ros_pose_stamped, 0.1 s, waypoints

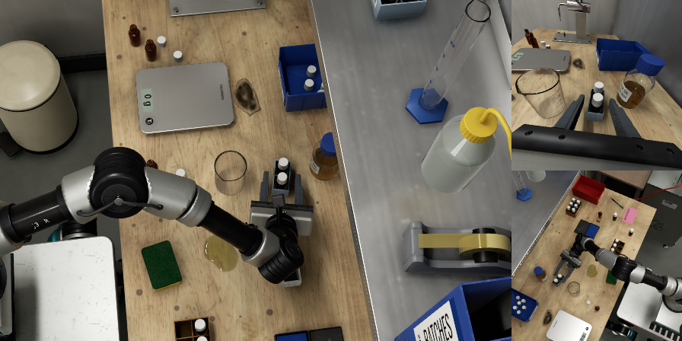R 682 163 48, 18 81 -56, 98 -22 0, 59. Camera 472 -434 1623, 9 37 -93, 99 -14 4
pose: {position: {x: 0.6820, y: 0.1632, z: 0.0476}, orientation: {x: -0.689, y: -0.552, z: -0.366, w: 0.294}}
gripper: {position: 0.0590}

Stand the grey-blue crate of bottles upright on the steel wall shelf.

pose: {position: {x: 0.6849, y: 0.1748, z: 0.0295}, orientation: {x: -0.692, y: -0.548, z: -0.368, w: 0.293}}
